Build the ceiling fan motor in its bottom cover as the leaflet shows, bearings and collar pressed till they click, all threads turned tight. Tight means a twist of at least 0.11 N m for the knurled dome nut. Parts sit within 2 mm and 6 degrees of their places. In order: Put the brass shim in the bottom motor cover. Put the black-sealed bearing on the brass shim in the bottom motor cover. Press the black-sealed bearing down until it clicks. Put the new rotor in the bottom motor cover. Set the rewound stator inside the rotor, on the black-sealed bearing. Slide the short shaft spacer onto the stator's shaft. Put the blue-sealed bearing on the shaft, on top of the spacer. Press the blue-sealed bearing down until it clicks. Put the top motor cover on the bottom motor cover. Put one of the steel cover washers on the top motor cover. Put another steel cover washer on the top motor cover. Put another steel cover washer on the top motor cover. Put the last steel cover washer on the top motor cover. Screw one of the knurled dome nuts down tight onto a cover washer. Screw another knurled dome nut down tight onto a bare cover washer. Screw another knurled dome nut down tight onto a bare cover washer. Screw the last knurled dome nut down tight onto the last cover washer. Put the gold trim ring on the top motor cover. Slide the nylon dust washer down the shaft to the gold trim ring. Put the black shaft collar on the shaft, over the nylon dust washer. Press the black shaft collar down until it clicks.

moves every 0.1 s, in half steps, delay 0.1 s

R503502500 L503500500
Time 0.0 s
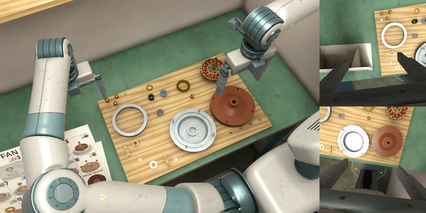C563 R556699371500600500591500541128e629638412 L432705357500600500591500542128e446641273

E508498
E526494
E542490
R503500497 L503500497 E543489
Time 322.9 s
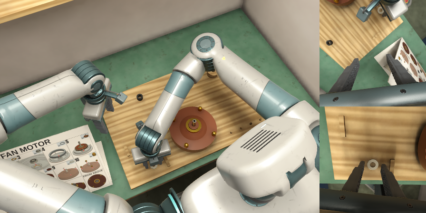C563 R485776328500600500596500528043e533688395 L448722351500600500483500401072e396631289

hold
hold
hold
hold
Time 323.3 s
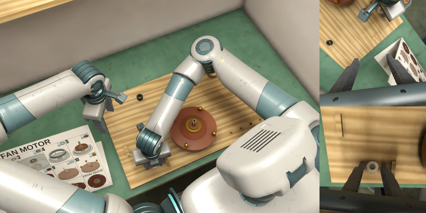C563 R485780328500600500596500528043e533690394 L448722351500600500483500401072e396631289

R501500498500500500497
hold
R501500498500500500497
hold
R503502500500500500497
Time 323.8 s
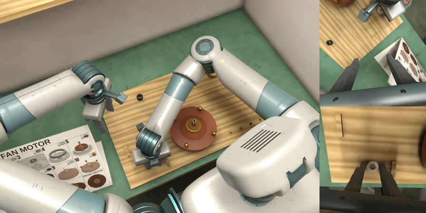C563 R485780328500600500596500528037e533690394 L448722351500600500483500401072e396631289

hold
R503502500500500500497
hold
R501500498500500500497
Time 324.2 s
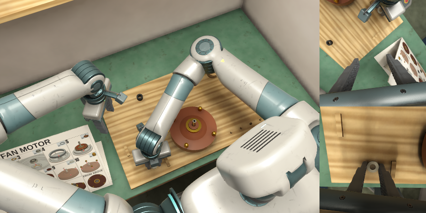C563 R485780328500600500596500528031e533691394 L448722351500600500483500401072e396631289

hold
R504490501
R510468507
R525444524
R546426545
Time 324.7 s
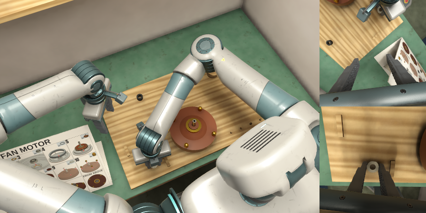C563 R486777329500600500596500528031e533689395 L448722351500600500483500401072e396631289

R566418565
R583416579
R588418586
R591420588
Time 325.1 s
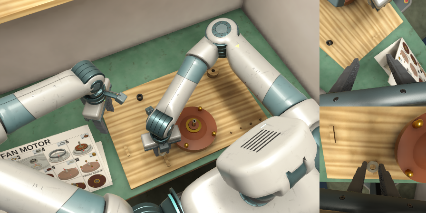C563 R496764339500600500596500528031e544680402 L448722351500600500483500401072e396631289

R593422589e636430552
R595424591e642432544
R595432591e650438537
R595446591 L503502500
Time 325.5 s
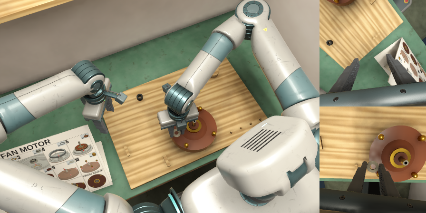C563 R510752353500600500596500528031e565669411 L448722351500600500483500401072e396631289

R584466581
R568488563
R544504541
hold
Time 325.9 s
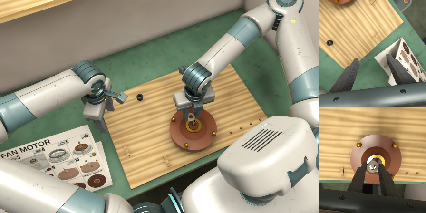C563 R522746366500600500596500528031e587664415 L449722351500600500483500401072e396631289

hold
R504504501
hold
hold
hold
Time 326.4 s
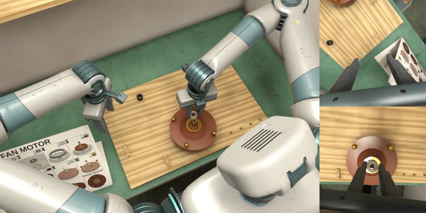C563 R524747368500600500596500528031e592665416 L449723351500600500483500401072e396631289

R505508484
R509516472
R510522467
R508522476
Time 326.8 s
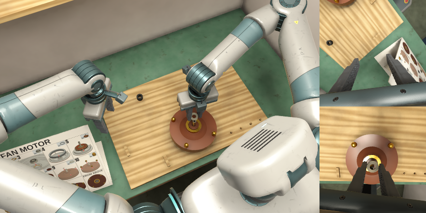C563 R525748366500600500596500528031e591665416 L449723351500600500483500401072e396631290

R505520486
R502518494
hold
R501508498
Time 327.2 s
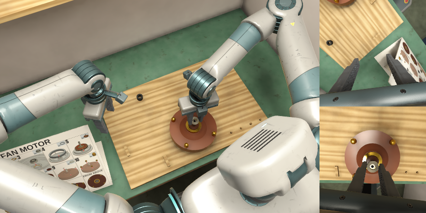C563 R525752363500600500596500528031e589668416 L449723351500600500483500401072e396631290

hold
hold
hold
R501516498
R501530498e499518502
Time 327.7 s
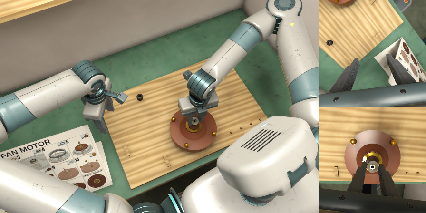C563 R525752363500600500596500528031e589669416 L449723351500600500483500401072e396631290

R501540498e494524501
R501542498502500501500
R501534498
R501528498
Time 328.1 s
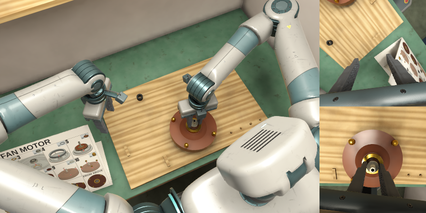C563 R525758363500600500596500528031e588672416 L449722351500600500483500401072e396631289

hold
hold
R501504498
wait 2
R501502498500500500509
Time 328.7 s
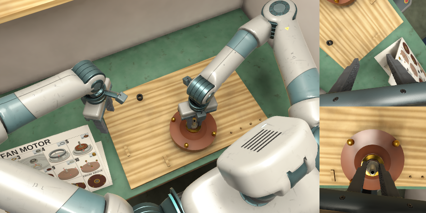C563 R525760363500600500596500528031e588674416 L449723351500600500483500401072e396631289

hold
hold
hold
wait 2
R501480498
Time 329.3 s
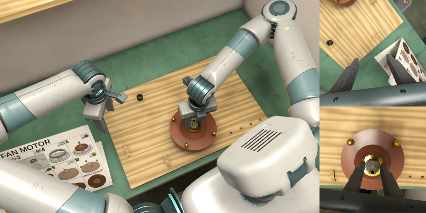C563 R525760363500600500596500528040e588674416 L449723351500600500483500401072e396631289

R500458500
R486430509
R469422522
R439444544e484452495
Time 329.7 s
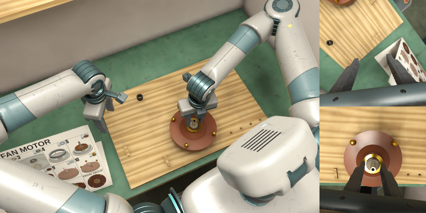C563 R524754364500600500596500528040e588670416 L449723351500600500483500401072e396631289

R416476562500500500503
R400510573
R394530578
R392542577
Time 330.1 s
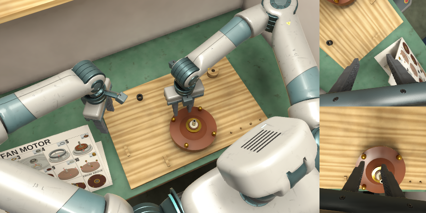C563 R514749372500600500596500528043e584665415 L449723351500600500483500401072e396631289

R394548578
R394552578
R394552578
R393552580e420540480
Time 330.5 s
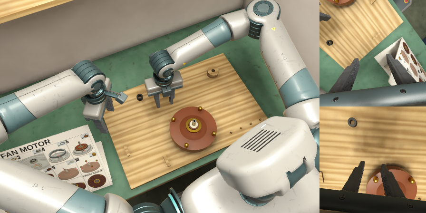C563 R494756386501600500596500528043e574671414 L449723351500600500483500401072e396631289

R394552578e416538475
R396554575
R407554568
R428550553
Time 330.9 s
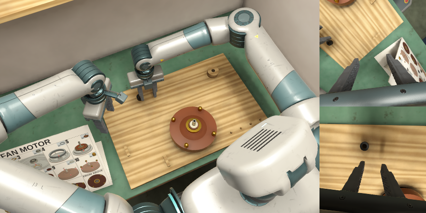C563 R480763396501600499596499528043e561678410 L449722351500600500483500401072e396631290

R450542537
R473530522
hold
hold
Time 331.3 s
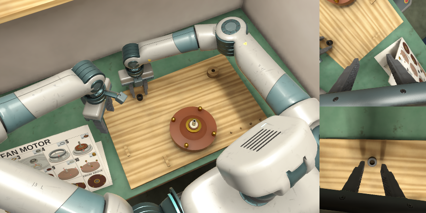C563 R470770404500600500596500528043e552683406 L448723351500600500483500401072e396631290

hold
hold
R501518498
R500536497
R500546497
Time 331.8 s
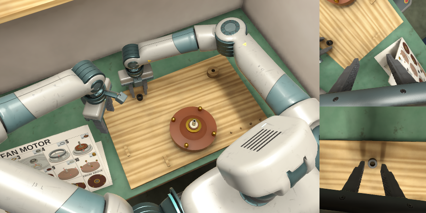C563 R469771404500600500596500528043e552684406 L448723351500600500483500401072e396631290

R500546497
R500530500
hold
R503506500
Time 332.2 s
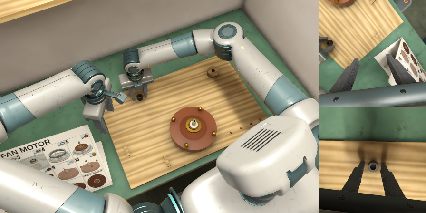C563 R469778404500600500596500528043e551688405 L448723351500600500483500401072e396631290

hold
hold
hold
R501502498500500500460
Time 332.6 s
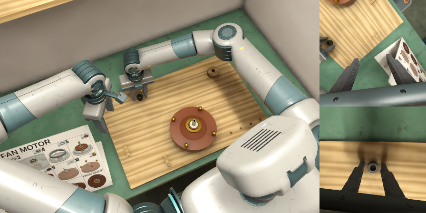C563 R469779404500600500596500528043e551689405 L448723351500600500483500401072e396631290

R501502498500500500460
R501502498500500500469
hold
R504498498
R509480494
R518460489
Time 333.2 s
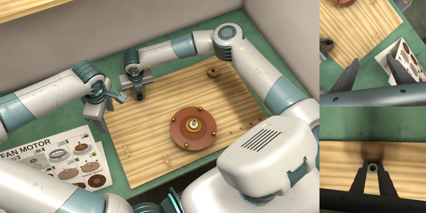C563 R469779404500600500596500528025e551689405 L449723351500600500483500401072e396631290

R543440472
R570432453
R594430438
R606434429
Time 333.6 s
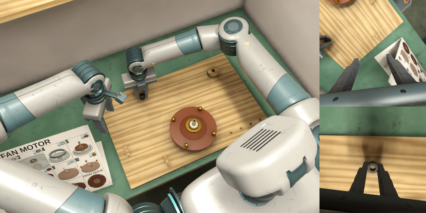C563 R474771401500600501596500528025e556683408 L448723351500600500483500401072e396631290

R614438425
R615440423e585452523
R616440425497500498500e581452518
R615440423e581452516
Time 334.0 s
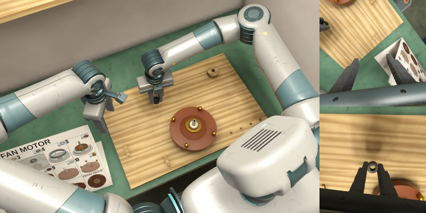C563 R490761390499600501596501528025e570675413 L449723351500600500483500401072e396631289

R616440422e579450512
R616442422
R612444427
R606452429
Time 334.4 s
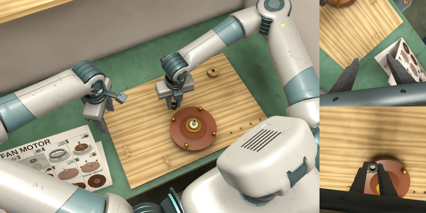C563 R508751378499600501596501528025e583667415 L449723351500600500483500401072e396631289

R585472444
R561492458
R536504475
hold
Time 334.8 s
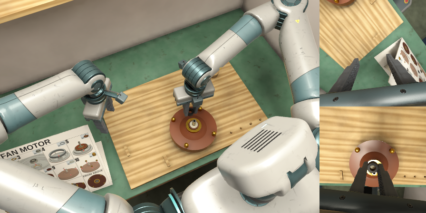C563 R522746369499600500596500528025e591663415 L449722351500600500483500401072e396631289

hold
hold
hold
hold
R506508485
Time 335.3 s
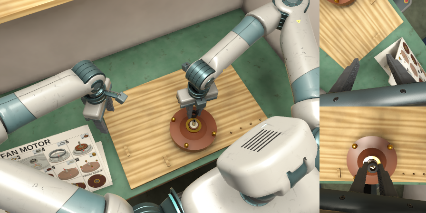C563 R524746367500600500596500528025e592664416 L449723351500600500483500401072e396631289

R509516472
R510522470
R507522478
R504520488
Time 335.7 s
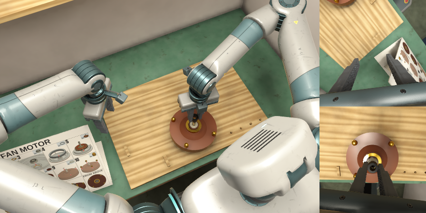C563 R525748364500600500596500528025e590665416 L449723351500600500483500401072e396631289

R502518494
R502514497
Re500498500
hold
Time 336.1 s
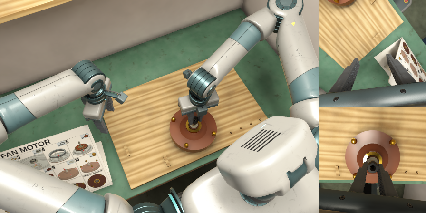C563 R525751363500600500596500528025e589667416 L449723351500600500483500401072e396631289

hold
hold
hold
R501520498
R501536498
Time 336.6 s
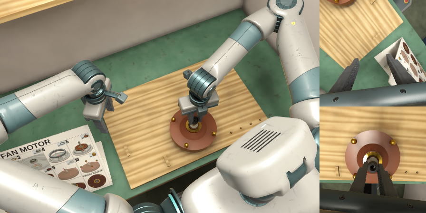C563 R525751363500600500596500528025e589667416 L449723351500600500483500401072e396631289

R502544497
R502538497
R502526497
hold
